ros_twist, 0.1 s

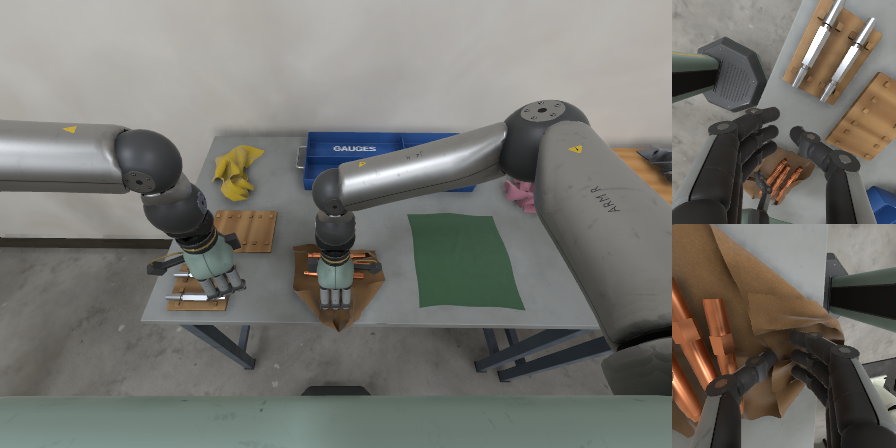R 383 2 23, -20 0 -98, -98 0 20, 16, tips 0 -19 146, 23 15 147, 0 15 146, -23 15 146. L 379 223 130, -1 -1 -100, 93 36 -1, 12, tips 0 16 145, 23 -14 146, 0 -14 147, -23 -14 147. Base. Head 0 54. Camera 128 2 676, 58 0 -81, 0 -100 0

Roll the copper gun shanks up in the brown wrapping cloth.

right_twist: {linear: {x: -0.076, y: -0.004, z: 0.000}, angular: {x: 0.00, y: 0.00, z: 0.00}}
right_gripper: {position: 0.015}
right_thumb: {thumb_x: 0.000, thumb_y: 0.010, thumb_z: 0.002}
right_index: {index_x: 0.000, index_y: 0.000, index_z: 0.000}
right_middle: {middle_x: 0.000, middle_y: 0.000, middle_z: 0.000}
right_ring: {ring_x: 0.000, ring_y: 0.000, ring_z: 0.000}
left_twist: {linear: {x: 0.000, y: 0.000, z: 0.000}, angular: {x: 0.00, y: 0.00, z: 0.00}}
left_gripper: {position: 0.012}
left_thumb: {thumb_x: 0.000, thumb_y: 0.000, thumb_z: 0.000}
left_index: {index_x: 0.000, index_y: 0.000, index_z: 0.000}
left_middle: {middle_x: 0.000, middle_y: 0.000, middle_z: 0.000}
left_ring: {ring_x: 0.000, ring_y: 0.000, ring_z: 0.000}
cmd_vel: {linear: {x: 0.000, y: 0.000}, angular: {z: 0.00}}
head: {pan: 0.00, tilt: 0.00}
